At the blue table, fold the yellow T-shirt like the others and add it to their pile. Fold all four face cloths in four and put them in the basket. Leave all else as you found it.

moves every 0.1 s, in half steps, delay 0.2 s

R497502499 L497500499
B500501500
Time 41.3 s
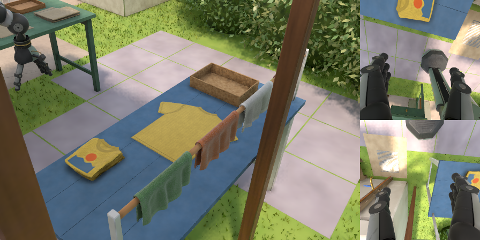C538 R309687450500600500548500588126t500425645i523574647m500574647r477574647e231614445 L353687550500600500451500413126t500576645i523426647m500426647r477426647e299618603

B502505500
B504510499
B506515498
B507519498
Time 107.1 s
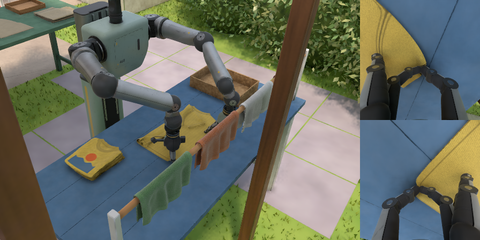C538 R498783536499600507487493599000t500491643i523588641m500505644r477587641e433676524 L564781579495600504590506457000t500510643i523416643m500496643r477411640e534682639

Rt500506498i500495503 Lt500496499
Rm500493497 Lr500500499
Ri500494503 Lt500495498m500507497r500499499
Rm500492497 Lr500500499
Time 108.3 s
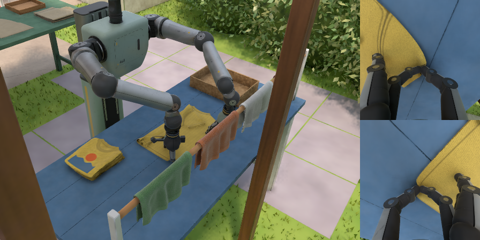C538 R498782536499600507487493599000t500492644i523578645m500505645r477588640e433676523 L563779580495600504590506457000t500510643i523416643m500496644r477419644e534681640

R495484503 L490478507i500495497r500501501
R494486502 L490480510t500503502i500484489m500496503r500482489
R494488502 L488484511t500500502i500481486m500499503r500476484
R497490502 L488488508t500498501i500485488m500500502
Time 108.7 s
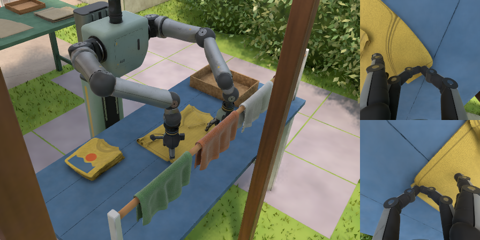C538 R497778537499600507487493599000t500492644i523578645m500505645r477588640e432674523 L561775581495600504590506457000t500510643i523412641m500496644r477419644e536677643

R497494502 L493492507t500496501
Lt500495500
Rt500505498i500497501m500494497r500499501 Lt500497499m500506498r500499499
R501500502t500501500i500501500m500499500r500501499 Lt500497498i500500499m500507497r500502502
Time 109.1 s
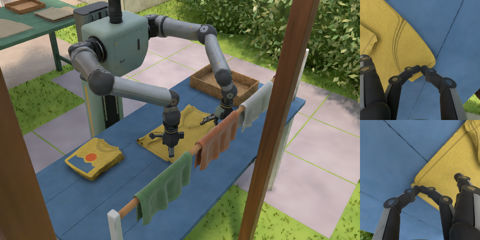C538 R496777537499600507487493599000t500492644i523578645m500505645r477588640e431673523 L560773582495600504590506457000t500509645i523401632m500494647r477398630e537675645

Rt500500499i500507497r500504497 Lt500497498i500501501r500503503
R498500501i500509496m500499500r500504497 Li500501501r500504503
Rt500500499i500510494m500500499r500507495 Lt500498499i500499499m500504498r500502501
R498502501t500498500i500513492m500503500r500507495 Lt500501499i500496497m500499499r500499499
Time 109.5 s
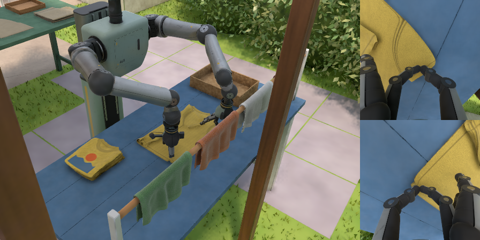C538 R496777537499600507487493599000t500491644i523582643m500506646r477588641e431673523 L560773582495600504590506457000t500509645i523403634m500495647r477401632e537675645

R499502503t500497501i500515490m500505501r500513490 Lt500503500m500495500r500496497
Ri500514490r500511492 Lt500503500m500495500r500496497
Ri500509493r500508494 Li500496496
Rt500497501m500503501r500504496 L498502501t500501500
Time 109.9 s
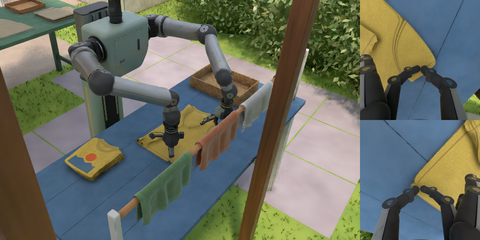C538 R496777537499600507487493599003t500489644i523598633m500510646r477597634e431673523 L560773582495600504590506457002t500511645i523401633m500492646r477398630e537675645

R499502503t500497500m500503500r500504497 Lt500503500i500496496m500496500
Rt500498500m500502500r500504497 L500504500t500501500i500496496m500498500
R501502504t500495500m500504500r500503498 L500506500t500504500i500496496m500496500
R502502506t500498500m500501500r500503497 L499508498t500501500m500499500
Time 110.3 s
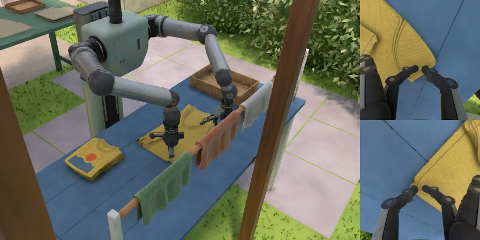C538 R496777537499600507487493599009t500486645i523603629m500513646r477600632e431673523 L560773582495600504590506457007t500513645i523402633m500488647r477398629e537675644

R502504506t500495500m500504500 L499506498t500505500m500496500
R502504506t500499500m500501500 L499506498t500501500m500499500
R500504507t500496500m500505500r500503497 L501508497t500504500i500496496m500496500
R500502507t500499500m500502500 L501508497t500501500m500499500
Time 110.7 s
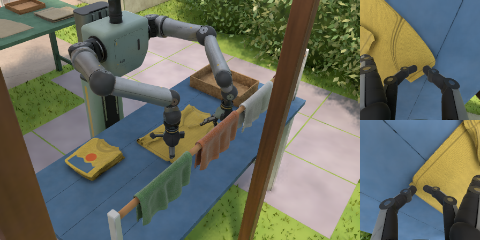C538 R497777538499600507487493599015t500482645i523603629m500515646r477600632e432674523 L560774581495600504590506457013t500516645i523402633m500485647r477398629e537676643

R502502506t500495500m500505500 L500506500t500505500m500496500
R502502506t500498500m500501500 L500506500t500501500m500499500
R501504504t500495500m500504500 L500506500t500504500i500496496m500496500
R501504504t500498500m500501500 L499504498t500501500m500499500
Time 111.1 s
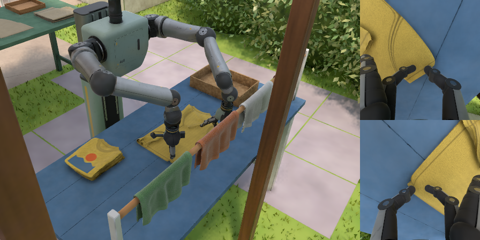C538 R498778539499600507487493599022t500479645i523603629m500519647r477600632e433674523 L561776581495600504590506457019t500519645i523402633m500483647r477398629e536678642

Rt500496500m500505500 Lt500504500m500496500
Rt500493500m500507500 L498502501t500507500m500493500
Rt500493500m500507500 Lt500509500i500496496m500491500
hold
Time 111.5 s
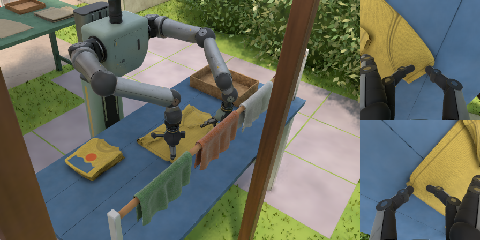C538 R498778539499600507487493599030t500476645i523603629m500523647r477600631e433674524 L561776580495600504590506457026t500522645i523403634m500479647r477398629e536678642

hold
hold
hold
L498502501i500496497
R499504503 L498504501
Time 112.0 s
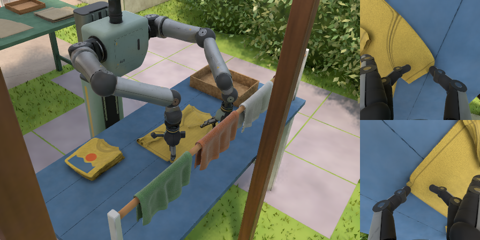C538 R498778539499600507487493599040t500470645i523603629m500528647r477600631e433674524 L561776580495600504590506457040t500529645i523403634m500472647r477398629e536678642

R499506503 L498506501
R498510501 L498510501i500496496
R498512501 L499514503
R498514501 L499516503i500496497
R498514501 L498514501
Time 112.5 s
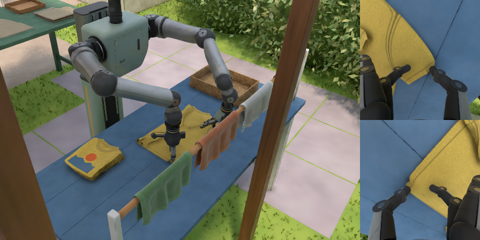C538 R498780540499600507487493599040t500470645i523603629m500528647r477600631e433675524 L561778580495600504590506457040t500529645i523400632m500472647r477398629e536679641

R498512501 L498510501
R500510500 L498508501i500499499
Lt500501500
L497508502
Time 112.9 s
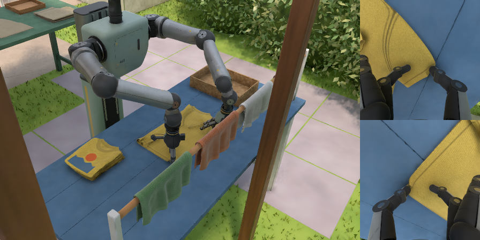C538 R498782540499600507487493599039t500471645i523603629m500528647r477600631e434677524 L561780580495600504590506457039t500529645i523397629m500472647r477398629e535681641

hold
R499504503
Rt500500501m500499500r500503498 Lt500500501m500502500
Rt500502500m500496499r500502498 Lt500498500m500504499
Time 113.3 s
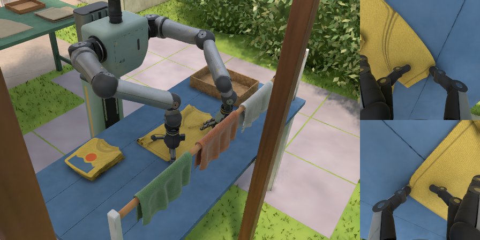C538 R498782539499600506487494599039t500471644i523603629m500528647r477600631e434677524 L561780580496600503590505457039t500529644i523398629m500472647r477398629e536681641

R499504506t500506499i500498502m500490498r500499500 L495508503t500494499i500504503m500510497r500503503
Rt500510497i500494505m500484495r500494505 L493508505t500490497i500506505m500516495r500506505
R498504508t500511497i500492506m500485495r500494505 L492508506t500489498i500506505m500515496
Rt500510498i500493506m500488497r500494505 L493506505t500491498i500506505m500511497r500506505
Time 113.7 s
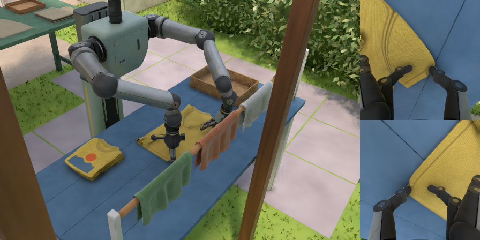C538 R498782540499600506487494599026t500475644i523601631m500519645r477600632e434677524 L561780580496600503590505457027t500525644i523401632m500481644r477400631e536681642

R499502506t500497502i500505496m500507504r500505496 L493504505t500504503i500495496m500493504r500495496
R499502506t500495503m500508505 L493504505t500503503m500491505
R499500506t500499501i500505496m500501502r500505496 L493502505t500503502i500494495m500496503r500495496
R498502504t500505499i500498501m500490497r500498501 L495504503t500497500i500500499m500508498r500501500
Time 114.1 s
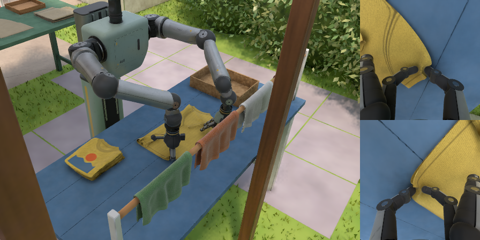C538 R498782541499600507487493599018t500481643i523600632m500516645r477600632e434677524 L560780581495600503590506457019t500520643i523400632m500484645r477400631e536680642

R498504504t500509497i500493505m500485494r500493505 L495506503t500492497i500505504m500516494r500505504
R499502506i500494505m500488495r500494505 L493506505t500491497i500506505m500514494r500506505
R499502506t500507498i500494505m500492497r500494505 Lt500492498i500506505m500510496r500506505
R499500506i500493505r500493505 L495502503i500506505m500505499r500506505
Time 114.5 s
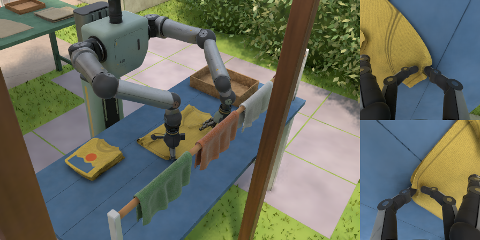C538 R498783542499600507487493599001t500486642i523596635m500505641r477596634e434677524 L559781581495600504590506457003t500515642i523402633m500495642r477402633e537680643

R499500506m500495499 L495502503i500507505r500507505
R499500506t500505499i500495504r500495504 L495502503t500495499i500507505m500506499r500507505
R498502504i500494504r500494504 L495502503r500504503
R498502504t500506499m500494498 L495504503t500494499i500504503m500506498r500504502
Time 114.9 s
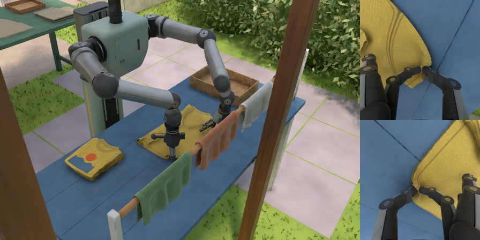C538 R498783543499600507487493599000t500486642i523589640m500504642r477589640e434677524 L558781581495600504590506457000t500514642i523409639m500496642r477410639e537680643

R498502504i500498501r500497501 L495504503m500507497r500501501
Rt500506498m500493498 L495504503t500493498i500501500
R499502503t500507498i500500499r500499500 Li500499499r500502501
Ri500498501m500492497r500496502 Lt500493498r500501500
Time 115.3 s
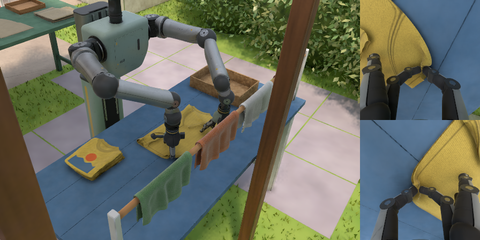C538 R497783543499600507487493599000t500487643i523585642m500505643r477584642e434677524 L558781582495600503590506457000t500513643i523413641m500496643r477412641e537680644

Ri500497502r500495503
R498502501i500495502 Lm500508497r500502501
Rt500508497i500497501r500497501 Lr500505502
Rm500491496r500499500 Lr500505503
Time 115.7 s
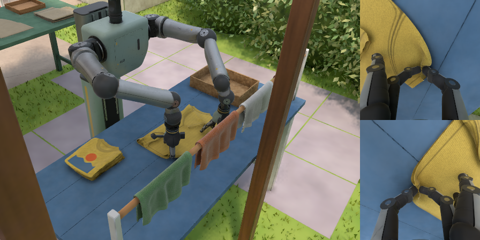C538 R497782543499600507487493599000t500487643i523583643m500505643r477580644e434677524 L558781582495600503590506457000t500513643i523416643m500495643r477414641e537680644

Ri500497501 Lt500493498r500504502
Rr500499500 Lr500504502
Lt500492497m500509496r500502501
Lr500502501
Lr500502500
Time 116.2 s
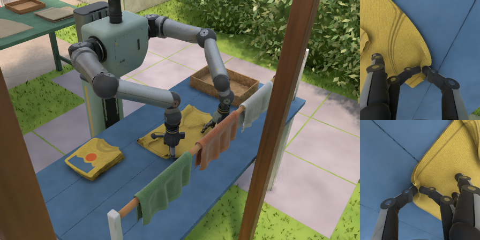C538 R497782543499600507487493599000t500487643i523578645m500505643r477578645e434677524 L558781582495600503590506457000t500513643i523416643m500495643r477422645e537680644

hold
Lr500501500
hold
L497504502
R498500501500498500500 L495502503500502500500
R498500501500494500500 L495498503
R499498503499492498500 L495492503500502500500
R499496503499490498500 L495486506500504500500
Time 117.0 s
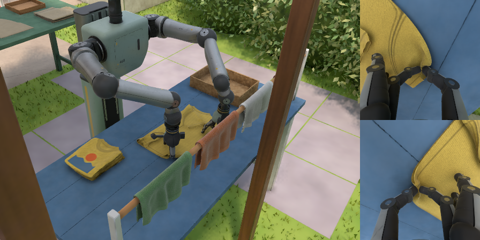C538 R497782543499600507485493599000t500487643i523578645m500505643r477578645e434677524 L557780582495600503590506456000t500513643i523416643m500495643r477422645e538679644

R498496501499488498500 L493482507499504498500
R497494502499484498500 L490480510499504498500
R497492502498482497500 L486478512499506498500
R497492502498478497500 L483478514499508498500
